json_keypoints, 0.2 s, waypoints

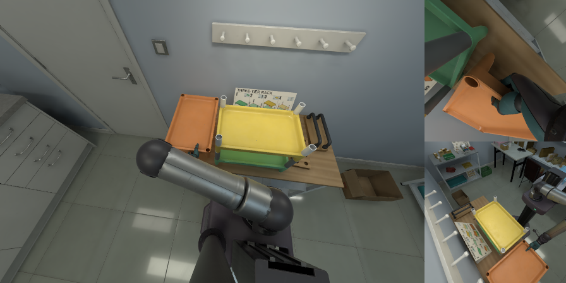R 418 318 142, 100 1 -4, -4 -2 -100, 0, tips 16 50 120, 20 63 124, 5 63 124, -13 63 121, -27 64 109. Base. Camera 7 167 958, 48 6 -88, 14 -99 0
{"arm": {"points": [298.1, 316.6, 146.3, 418.4, 317.8, 151.9, 417.6, 317.5, 131.9], "thumb": [16.1, 50.0, 120.0], "index": [20.4, 63.2, 124.4], "middle": [4.5, 63.4, 124.1], "ring": [-13.0, 63.0, 121.2], "little": [-27.0, 63.5, 109.4]}, "base": [0.0, 0.0, 0.000]}

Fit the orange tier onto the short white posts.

{"arm": {"points": [298.2, 317.0, 247.2, 418.3, 317.9, 255.9, 418.1, 317.7, 235.9], "thumb": [19.1, 71.9, 108.0], "index": [19.9, 42.6, 116.2], "middle": [4.8, 53.1, 119.9], "ring": [-12.3, 55.4, 118.5], "little": [-26.7, 62.3, 109.3]}, "base": [-0.9, 0.0, 0.000]}
